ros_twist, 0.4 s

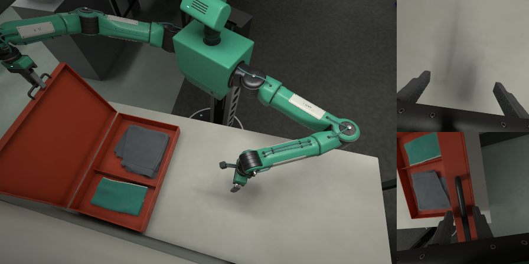R 687 -439 1293, 7 25 -97, 39 -90 -20, 34. L 417 423 1000, 13 -9 -99, -91 -42 -8, 110. Base. Camera 682 464 1944, -33 -31 -89, -63 78 -4

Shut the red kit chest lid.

right_twist: {linear: {x: 0.001, y: 0.002, z: 0.001}, angular: {x: 0.00, y: 0.00, z: 0.00}}
right_gripper: {position: 0.022}
left_twist: {linear: {x: 0.000, y: 0.000, z: 0.000}, angular: {x: 0.00, y: 0.00, z: 0.00}}
left_gripper: {position: 0.110}
cmd_vel: {linear: {x: 0.000, y: 0.000}, angular: {z: 0.000}}
